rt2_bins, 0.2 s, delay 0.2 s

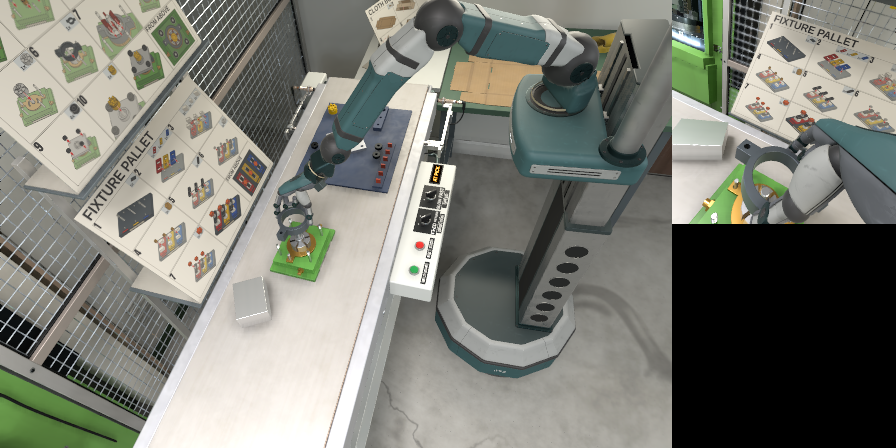R 683 305 151, 3 40 -92, 100 -8 0, 54, tips 15 0 125, 13 93 126, 6 45 63. Base. Camera 295 967 1077, 23 -56 -79, -97 -22 -12

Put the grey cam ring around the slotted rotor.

0 128 128 118 128 128 128 153 128 128 128 128 128 128 128 128 128 128 128 128
